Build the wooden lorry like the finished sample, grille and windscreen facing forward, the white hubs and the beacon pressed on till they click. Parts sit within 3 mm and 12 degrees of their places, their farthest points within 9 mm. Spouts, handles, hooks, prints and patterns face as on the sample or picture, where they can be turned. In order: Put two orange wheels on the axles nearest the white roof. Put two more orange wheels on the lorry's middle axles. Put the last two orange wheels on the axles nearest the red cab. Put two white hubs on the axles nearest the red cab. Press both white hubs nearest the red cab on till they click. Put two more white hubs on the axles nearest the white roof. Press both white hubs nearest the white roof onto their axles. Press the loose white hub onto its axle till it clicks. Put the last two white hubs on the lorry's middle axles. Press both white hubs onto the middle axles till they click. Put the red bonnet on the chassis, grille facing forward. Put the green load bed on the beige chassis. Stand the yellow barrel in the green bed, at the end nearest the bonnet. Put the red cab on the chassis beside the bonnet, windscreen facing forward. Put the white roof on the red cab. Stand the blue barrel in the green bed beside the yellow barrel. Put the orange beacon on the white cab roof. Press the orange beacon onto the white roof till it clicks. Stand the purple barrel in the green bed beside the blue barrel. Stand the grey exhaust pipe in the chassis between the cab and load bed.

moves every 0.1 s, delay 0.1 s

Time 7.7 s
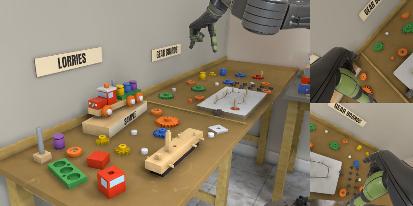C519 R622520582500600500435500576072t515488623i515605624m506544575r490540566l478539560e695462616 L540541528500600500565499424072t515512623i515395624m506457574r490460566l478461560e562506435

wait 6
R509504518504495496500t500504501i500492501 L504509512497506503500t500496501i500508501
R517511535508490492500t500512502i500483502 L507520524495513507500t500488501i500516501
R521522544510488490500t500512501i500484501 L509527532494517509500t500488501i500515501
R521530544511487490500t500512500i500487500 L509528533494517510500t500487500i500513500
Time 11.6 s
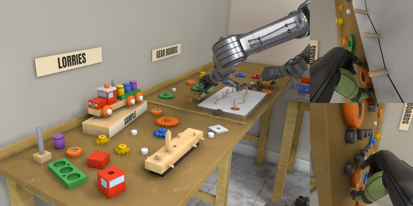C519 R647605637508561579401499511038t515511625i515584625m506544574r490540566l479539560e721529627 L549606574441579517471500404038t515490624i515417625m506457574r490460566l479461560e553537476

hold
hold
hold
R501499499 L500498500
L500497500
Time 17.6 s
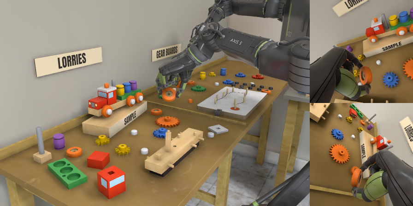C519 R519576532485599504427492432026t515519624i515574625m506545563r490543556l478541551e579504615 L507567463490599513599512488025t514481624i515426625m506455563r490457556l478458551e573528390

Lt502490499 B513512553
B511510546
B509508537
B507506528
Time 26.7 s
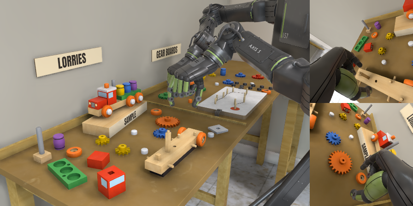C519 R519584528490599504413493452035t515512625i515581625m506544574r490541566l478539559e570515608 L515567448488599498597512520034t514487624i514420625m506457574r490460566l479461559e576540386

B494502438
B493503432
B492503428
B492503425
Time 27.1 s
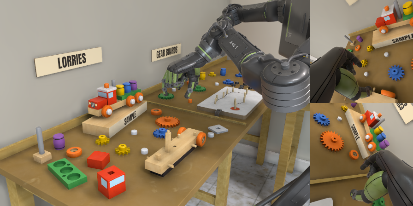C519 R531584550491599506405493471035t515512625i515581625m506544574r490541566l478539559e598515617 L512567472488599500599512499034t514487624i514420625m506457574r490460566l479461559e559540399

B492503423
B492504423
B492504425
B493503430
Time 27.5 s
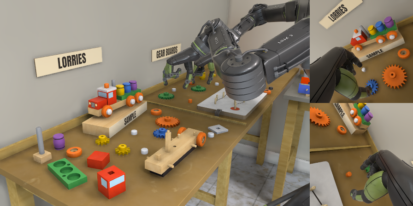C519 R551584570492599508400492494035t515512625i515581625m506544574r490541566l478539559e631515620 L514567500488599503596512476034t514487624i514420625m506457574r490460566l479461559e543540417

B494502436
B494502443
B495502451
B496502461
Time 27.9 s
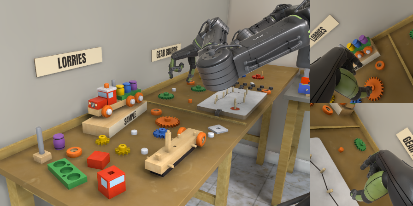C519 R569584583494599509401493512035t515512625i515581625m506544574r490541566l478539559e657515618 L520567520489599505591512460034t514487624i514420625m506457574r490460566l479461559e533540433

B497501472
B498501484
hold
hold
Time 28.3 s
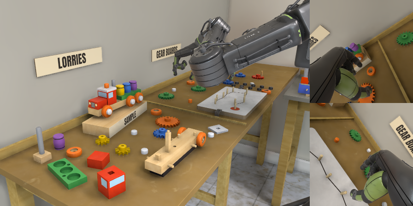C519 R576584586494599509402492517035t515512625i515581625m506544574r490541566l478539559e665515616 L523567526489599506588512454034t514487624i514420625m506457574r490460566l479461559e531540439

R493499515505503498500t500498500i500502500 L492505501494504503500t501502500i501497500 B500500500
R491499531511506497500 L485511504487509506500t501503500
R509500534513508496500i500502500 L482514505484511507500
R533501530514508495500 L481515505484512508500i500499500
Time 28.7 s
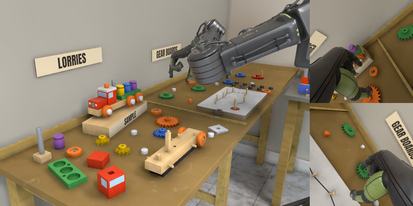C519 R575584597499598522403494524037t515511625i515583625m506544574r490541566l478539559e664514616 L517572527483598492582510444037t515489624i515417625m506457574r490460566l479461559e530538442

R547502522514508495500 L482515505484513510500
R552503515514508494500e527498498 L483515504484513511500
R553504510514509493500 L483517503485513512500
R552505506514509493500 L482518503487513512500
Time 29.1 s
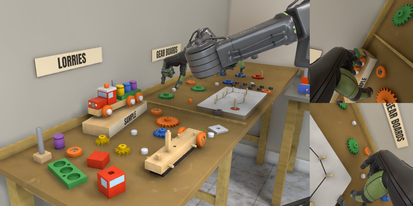C519 R597585606511590541406496535038t515511625i515583625m506544574r490541566l478539559e676514615 L508579528464589473568505427038t515490624i515417625m506457574r490460566l479461559e529536447

R552507502513508493500 L483520503487513513500
R553508499513508492500 L485521503488513514500
R553510494513508492500 L487522502489513514500
R550513489512507492500e498513499 L489523501489512514500e502503505
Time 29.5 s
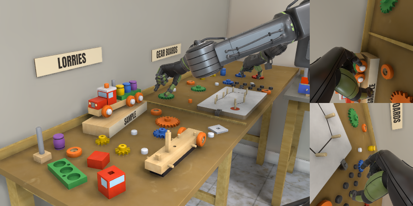C519 R621589606526579556411498546038t515511625i515583625m506544574r490541566l478539559e684518613 L500588529441574467551502414038t515490624i515417625m506457574r490460566l479461559e530538450

R541516486510506492500e490518499 L493523500492511512500e502505505
R530517486508505494500e488524498 L497521500495509509500e503507503
R516511491505503496500e493518498 L499514498497505505500
R505503496
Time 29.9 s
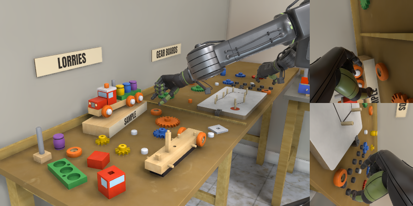C519 R635595602537569562414499551038t515511625i515583625m506544574r490541566l478539559e681525612 L498596530428562468539499408038t515490624i515417625m506457574r490460566l479461559e531540451

hold
hold
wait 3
L499499499
hold
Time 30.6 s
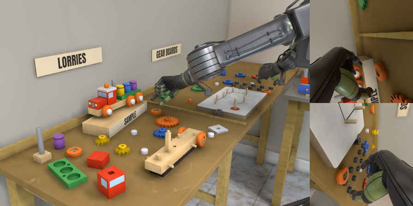C519 R635595602537569562414500552038t515511625i515583625m506544574r490541566l478539559e680526612 L498596530428562469539499408038t515490624i515417625m506457574r490460566l479461559e531540451

R500499498500501500500
hold
R500500499
R500507499 L501506498
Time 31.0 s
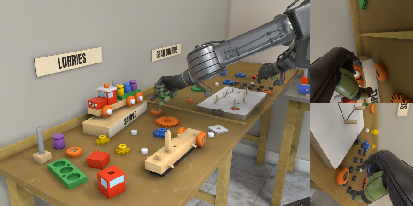C519 R635595601538569562415500552038t515511625i515583625m506544574r490541566l478539559e680526612 L497596530428562468540499408038t515490624i515417625m506457574r490460566l479461559e531540451

R500519499 L501519498
R501524499 L501525498
R501520499 L501520499
R501511499 L501511499
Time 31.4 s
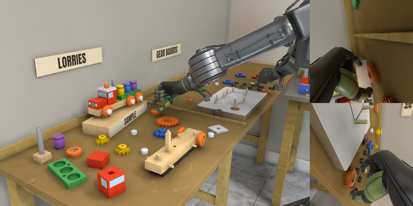C519 R635603601538569562415500552038t515511625i515583625m506544574r490541566l478539559e677531611 L497604529428562468540499408038t515490624i515417625m506457574r490460566l479461559e533544452

R500504499 L501504499
hold
hold
hold
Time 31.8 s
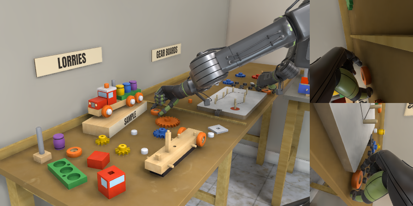C519 R635605601538569562415500552038t515511625i515583625m506544574r490541566l478539559e677531611 L498606530428562469539499408038t515490624i515417625m506457574r490460566l479461559e534545453

Rt500505500i500495500 Lt500495500i500505500
L500499499500499500500
Ri500495500 Li500505500
Rt500504500i500495500 L501499499t500496500i500505500
Rt500504500i500495500 Li500505500
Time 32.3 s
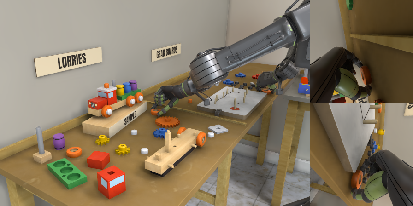C519 R635605601538569562415500552030t515516625i515577625m506544574r490541566l478539559e677531611 L498606529428562468540499409030t515485624i515423625m506457574r490460566l479461559e534545453

Rt500504500i500495500 Lt500496500i500504500
Rt500501500i500499500 Lt500496500i500504500
Rt500505499i500495499m500500499r500500499 Lt500498500i500502500
Rt501510498i501490498m500500497r500500497l501501498 Lt500494499i500506499m500500498r500500499l500500499
Rt501511498i501488498 Lt500490498i501510498m500500497r500500497l501500497
